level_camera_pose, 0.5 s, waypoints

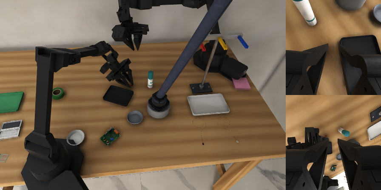R -31 528 724, 19 98 -7, 92 -21 -33, 18. L -60 698 667, 53 78 -32, -50 -2 -87, 22. Camera 726, 0 76 65, 100 -1 0
R492632431519598493592479467018 L485674417553578468450498413022

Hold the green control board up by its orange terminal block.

R490645426522597492596480520019 L482669395546582467444499417021
